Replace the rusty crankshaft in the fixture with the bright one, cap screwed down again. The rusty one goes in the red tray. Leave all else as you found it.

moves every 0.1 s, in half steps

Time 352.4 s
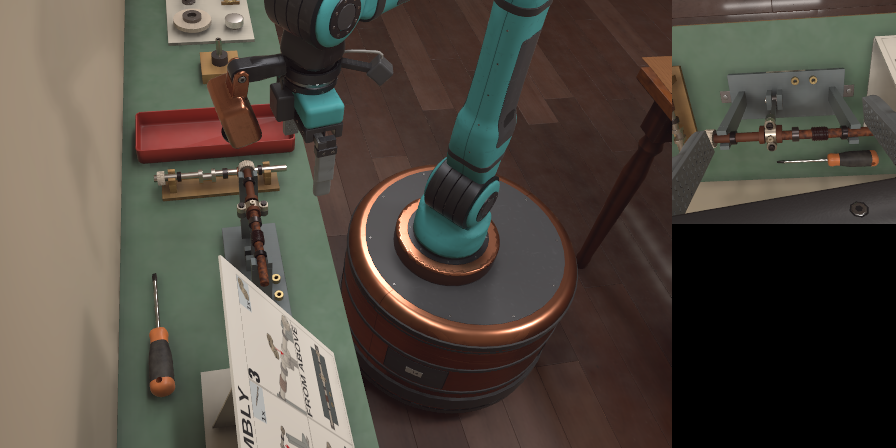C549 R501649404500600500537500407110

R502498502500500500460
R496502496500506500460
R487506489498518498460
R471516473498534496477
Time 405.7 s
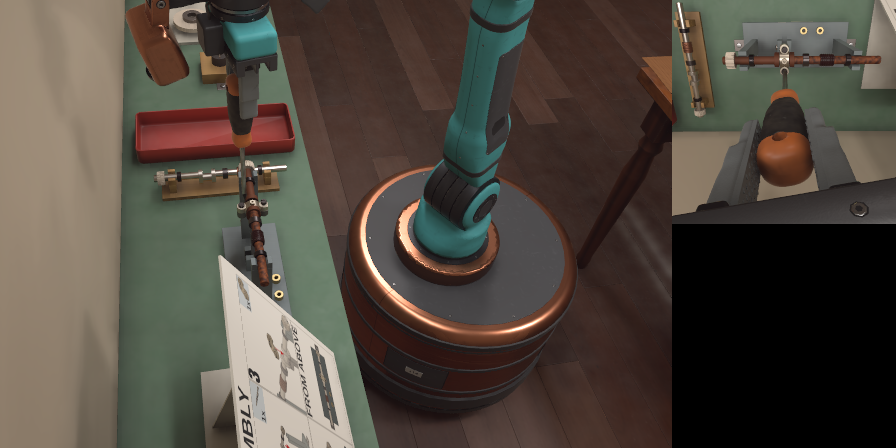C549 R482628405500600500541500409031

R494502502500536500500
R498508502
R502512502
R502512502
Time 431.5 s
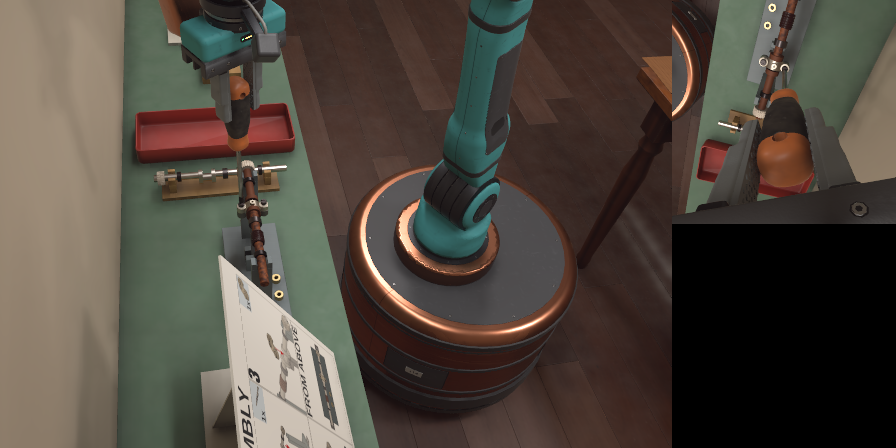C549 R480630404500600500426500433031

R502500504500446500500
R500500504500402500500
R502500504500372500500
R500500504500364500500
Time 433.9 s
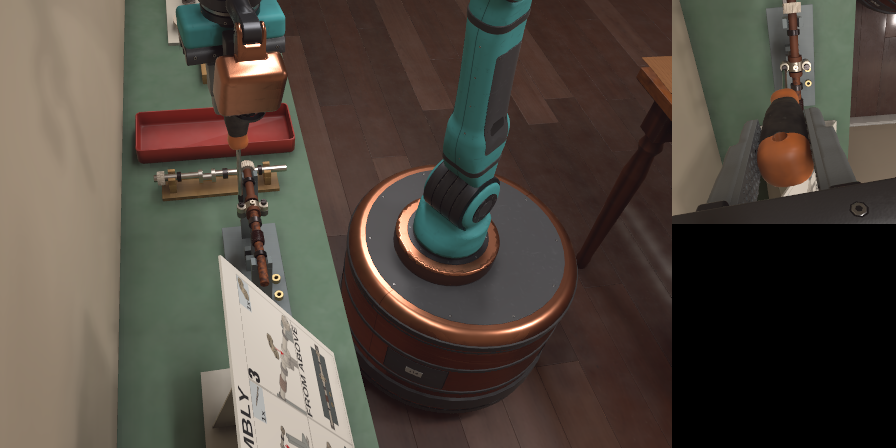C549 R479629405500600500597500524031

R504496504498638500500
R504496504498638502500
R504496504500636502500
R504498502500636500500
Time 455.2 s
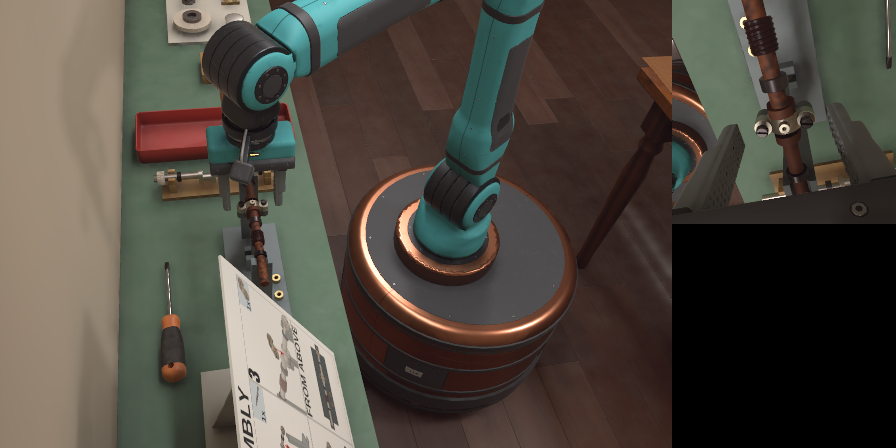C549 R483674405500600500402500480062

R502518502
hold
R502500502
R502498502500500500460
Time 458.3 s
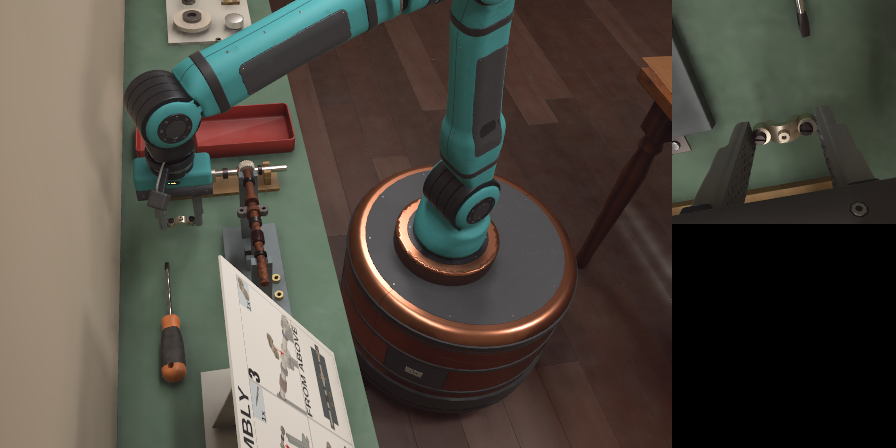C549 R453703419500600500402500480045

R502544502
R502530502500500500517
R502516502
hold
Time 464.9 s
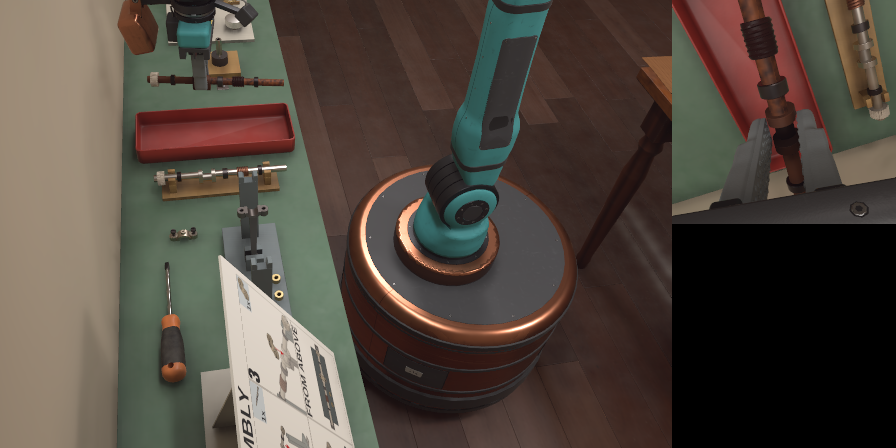C549 R455676476500600499510499401020

R488608539502478502500
R497592514500492500500
R500568504
R502536500
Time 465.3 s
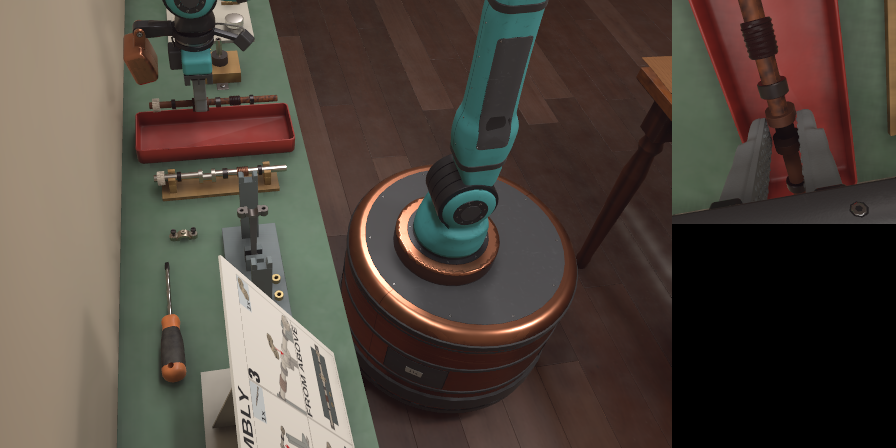C549 R453692481500600500520500402020

hold
hold
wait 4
R502496498
hold
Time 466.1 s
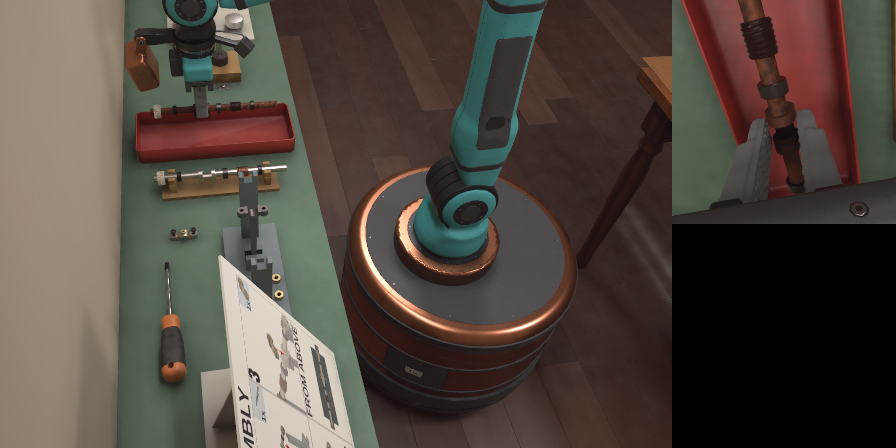C549 R453695481500600499520499402020

hold
hold
R502518498
R504538496
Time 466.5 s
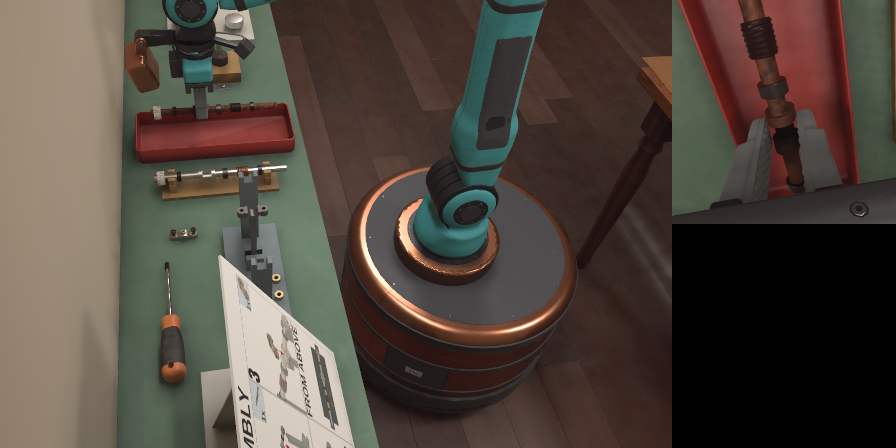C549 R453695480500600499520499402020

R504560496502500500500
R504560498
R502550500
R502536500500500500522
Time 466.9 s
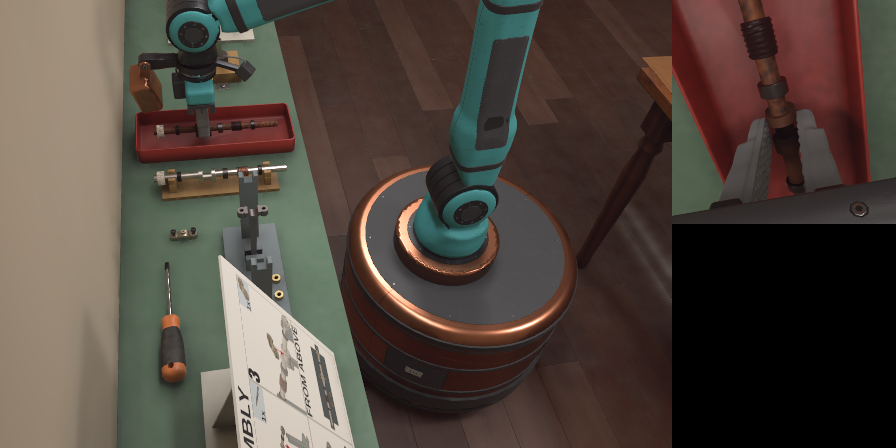C549 R453706480500600500520500402021

R502518500
hold
hold
hold
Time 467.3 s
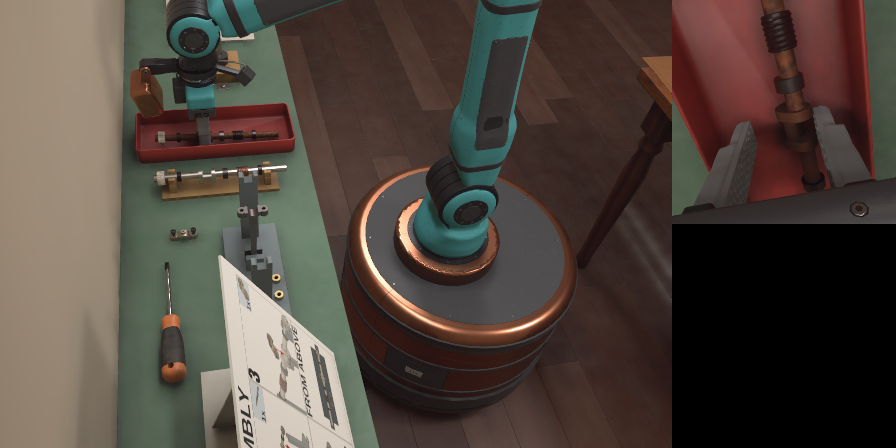C549 R453708480500600500520500402042

hold
hold
hold
R502476500
R504454494500500502495
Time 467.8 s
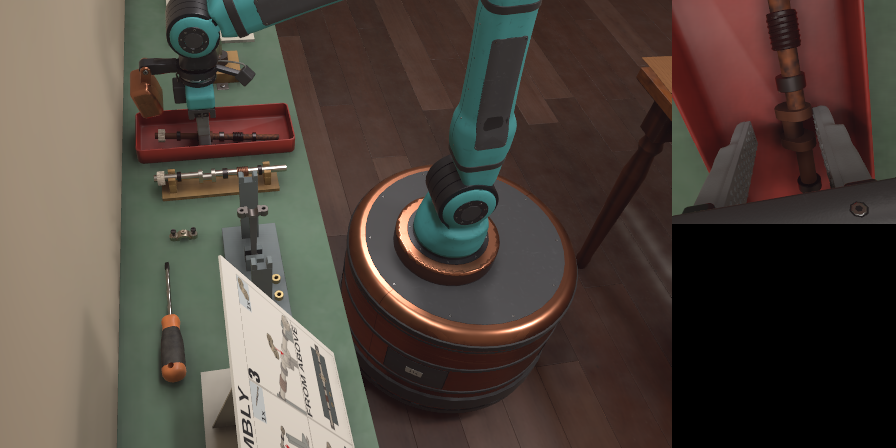C549 R453708480500600500520500402042

R508428468
R515420435
R521424397
R524434377
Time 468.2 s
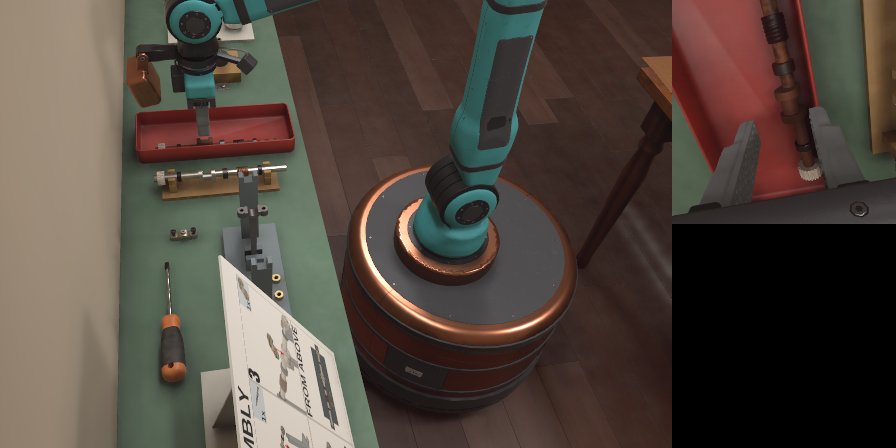C549 R455696471499600500520501402037

R526448371
R524460381
R518490415
R512514451
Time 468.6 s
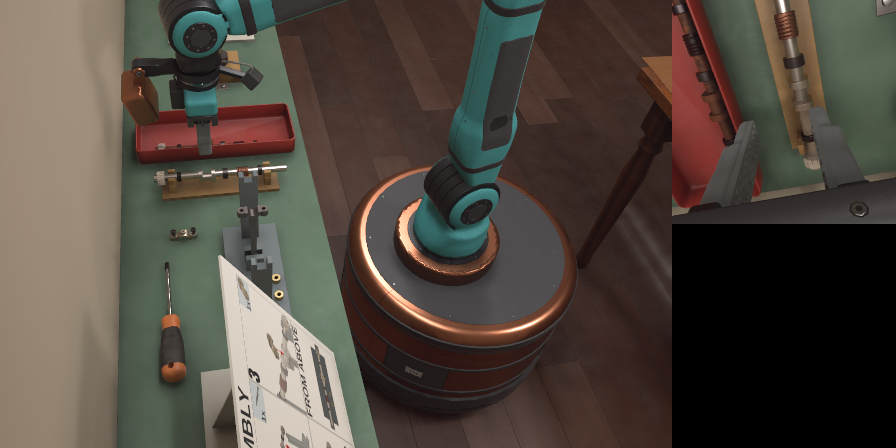C549 R459688451499600501520501402037

R505524484
hold
hold
hold
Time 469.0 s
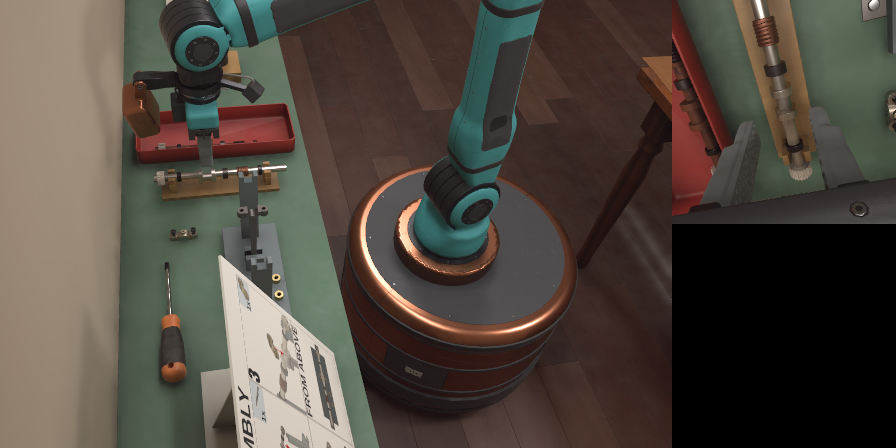C549 R460692449499600500520501402037

hold
hold
hold
R500498502
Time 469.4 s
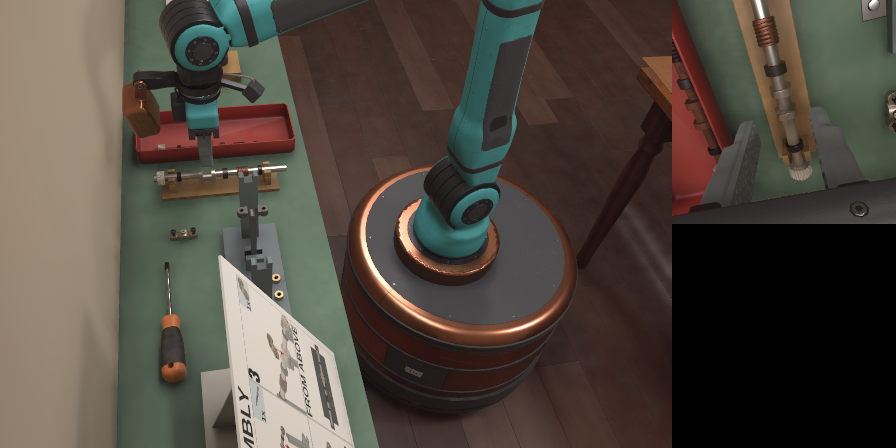C549 R460692449499600500520500402037

hold
hold
hold
hold
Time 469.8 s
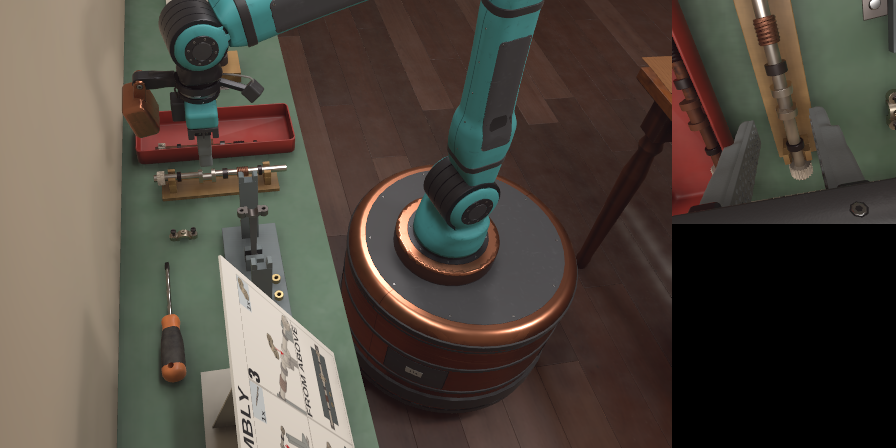C549 R459692449499600500520500402037

R502516500
R502536500
R502554500
R500558502
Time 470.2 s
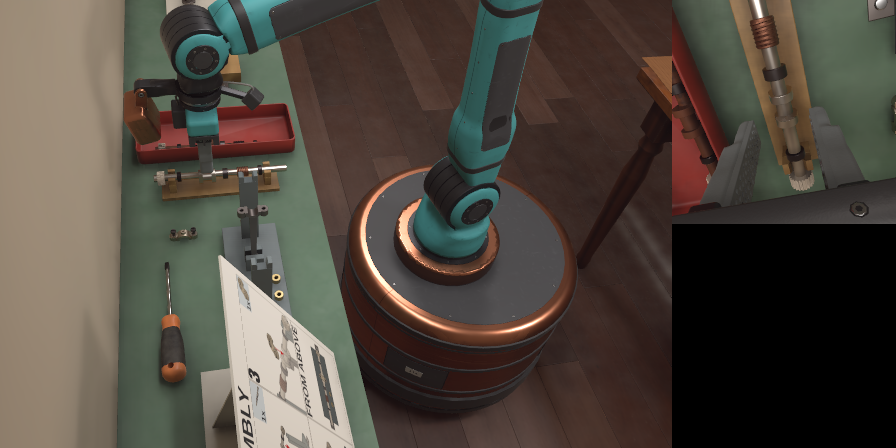C549 R459697449500600500520500402037

R500548502
R502538502
R502520500
hold
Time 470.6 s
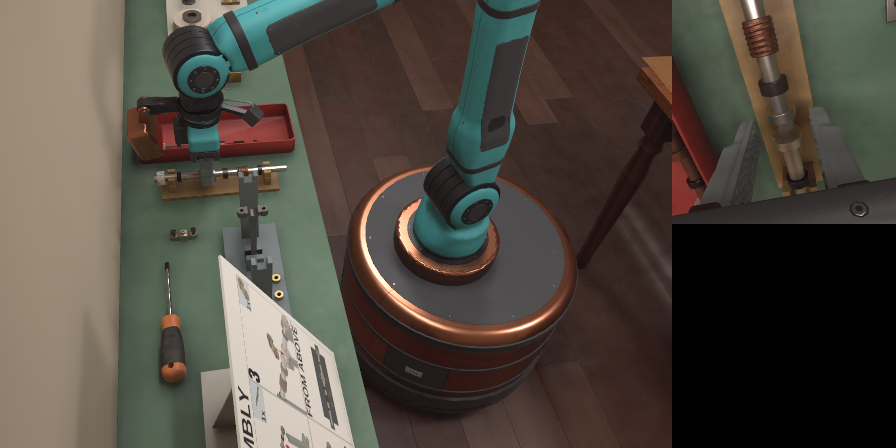C549 R459704449500600500520500402037

hold
R502498502500500498463
hold
hold
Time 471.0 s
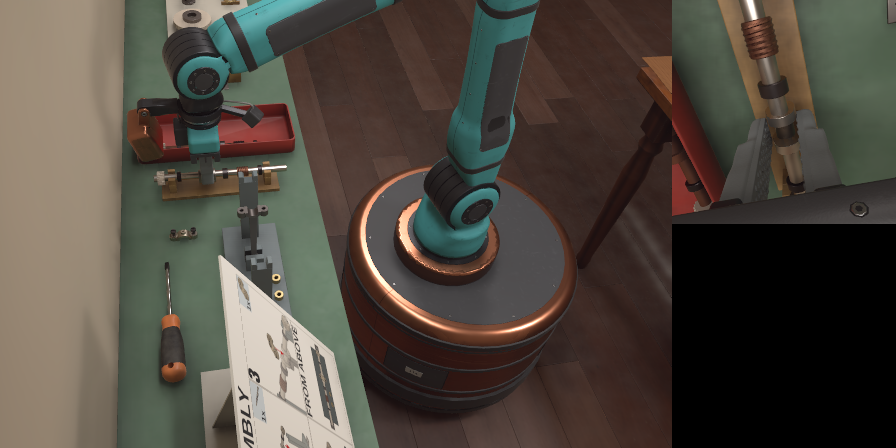C549 R459704449500600500520500402020

hold
R502496500
R502488500
R502476500
R502458500
R502450500
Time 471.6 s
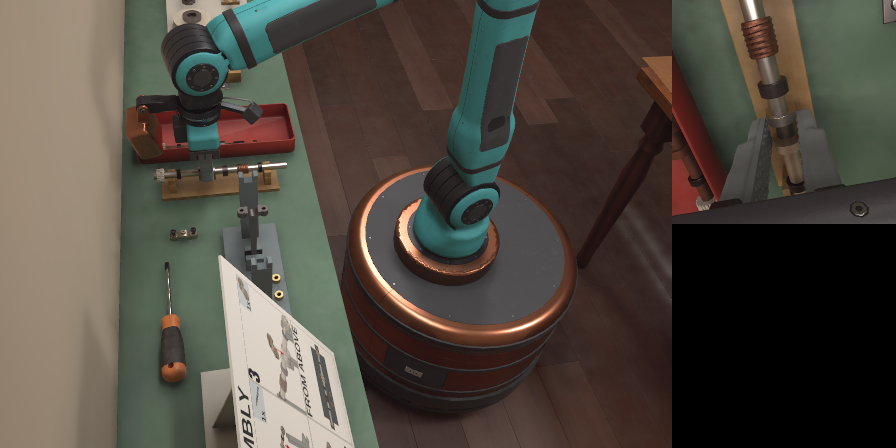C549 R459702449500600500520500402020

R500458500
hold
R500490502
hold
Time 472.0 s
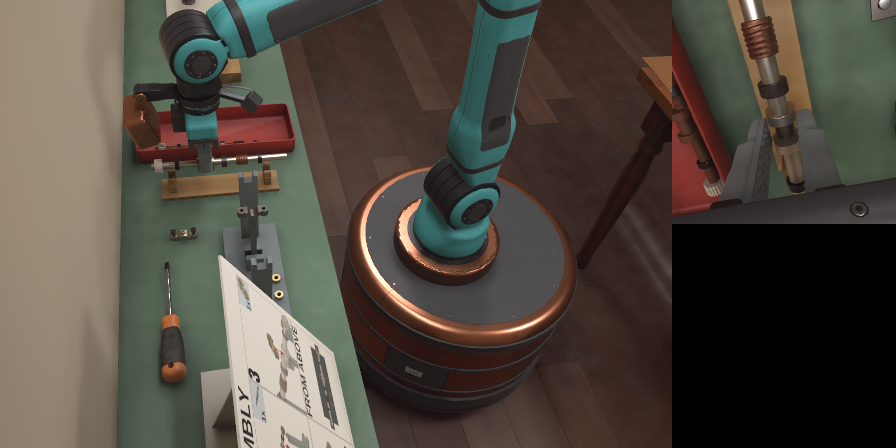C549 R459697449500600500520500402020

hold
hold
R502474500
R502450500
R506412496500506500500
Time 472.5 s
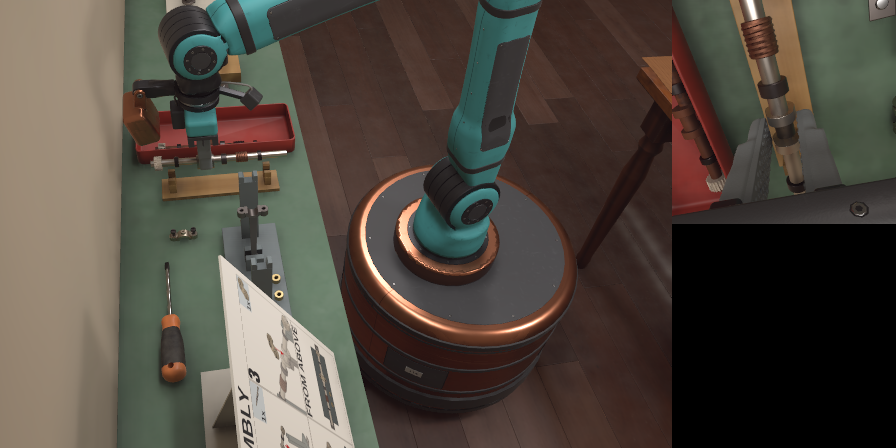C549 R459694449500600500520500402020

R509390488500514500500
R518382469500534500500
R529392448500552500500
R537420434500566500500
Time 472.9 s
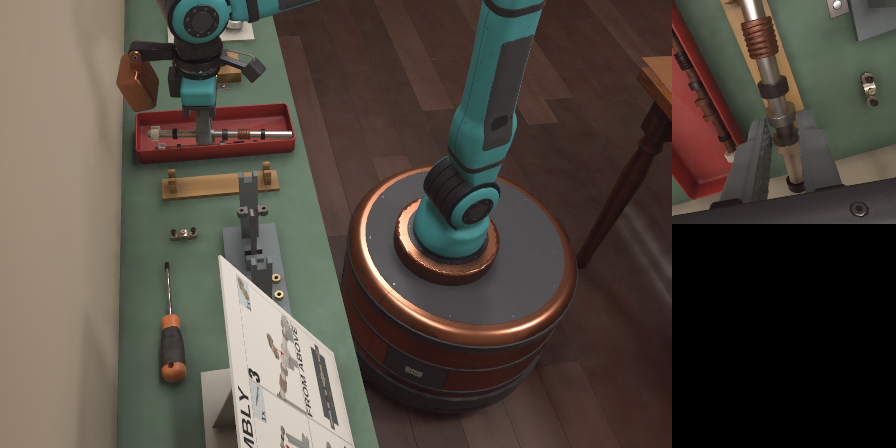C549 R462676445500600500504500400020

R542446428500572500500
R542468428500574500500
R542476428498576500500
R544480428498576500500
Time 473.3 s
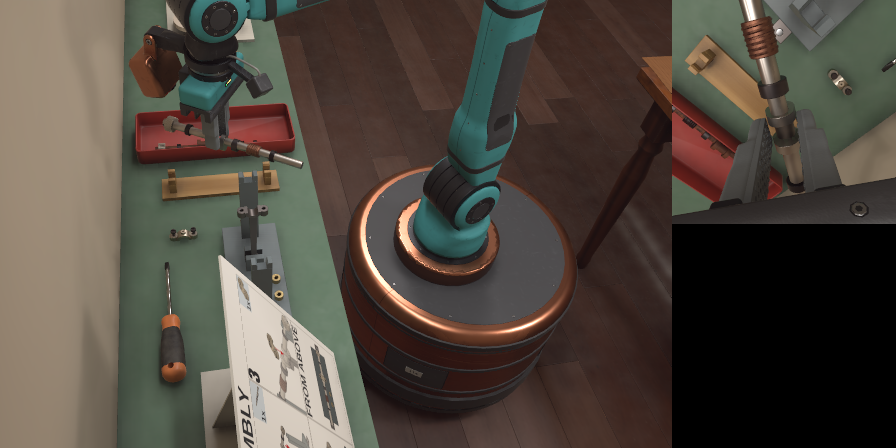C549 R468669432500600500461500408020

R544482428498576500500
R544482428500576500500
R542482426500576498500
R540482426500574498500
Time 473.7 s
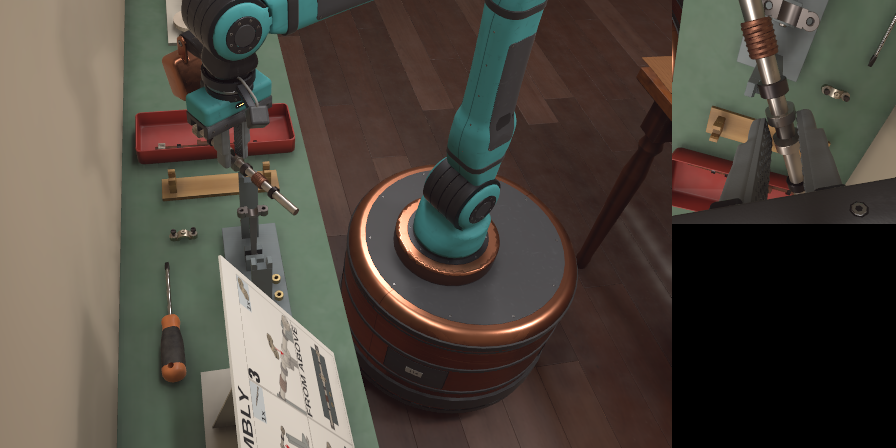C549 R476667420499600500425500434020

R540486428498574498500
R539498434498568502500
R535510442498560502500
R522526463498540504500
